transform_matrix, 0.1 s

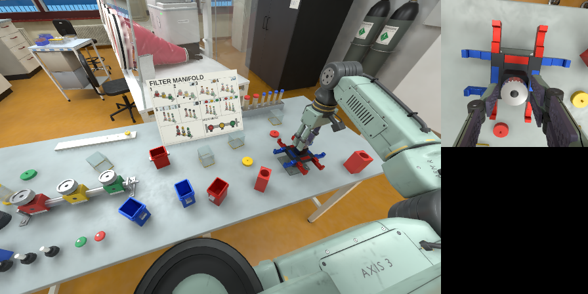R 549 -453 135, 0 0 -100, -9 100 0, 46. Base. Head -17 46. Camera 233 -24 548, 67 -20 -72, -29 -96 0
matrix: -0.996 -0.094 0.003 0.549 -0.094 0.996 -0.003 -0.453 -0.003 -0.003 -1.000 0.135; gripper: 0.046
base: 0.000 0.000 0.000
head: -0.298 0.801

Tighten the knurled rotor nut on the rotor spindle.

matrix: -0.835 -0.551 0.013 0.549 -0.551 0.835 -0.002 -0.453 -0.010 -0.008 -1.000 0.135
head: -0.297 0.801
